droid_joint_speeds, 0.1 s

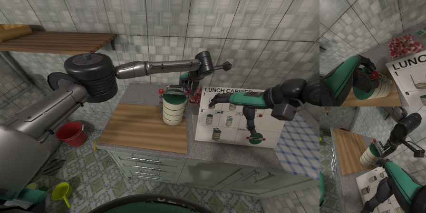R joints 140 80 -141 133 -90 47 -172, 376 -198 1182, 0 0 -100, 73 68 0, 96, tips 15 -33 109, 21 126 110, 3 127 111, -13 127 108, -30 122 87. L joints 88 2 -94 67 53 -80 87, 574 -73 1142, 1 -3 -100, -96 -28 0, 32, tips 15 -23 124, 23 -71 126, 6 -70 125, -10 -40 66, -21 -39 60. Torso joints 447. Base. Head 8 45. Camera 81 11 1509, 70 10 -71, 14 -99 0

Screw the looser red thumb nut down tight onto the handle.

[0.00, 0.00, 0.00, 0.01, 0.00, 0.00, 0.01, 0.00, 0.000, 0.000, 0.000, 0.000, 0.000, 0.000, 0.000, 0.000, 0.000, 0.000, 0.000, 0.000, 0.000, 0.000, 0.000, -0.06, -0.55, 0.09, -0.82, 0.00, -0.55, 0.64, 0.67, 0.000, 0.000, 0.000, 0.000, 0.000, 0.000, 0.000, 0.000, 0.000, 0.000, 0.000, 0.000, 0.000, 0.000, 0.000, 0.000, 0.000, 0.000, 0.00, 0.00, 0.00]
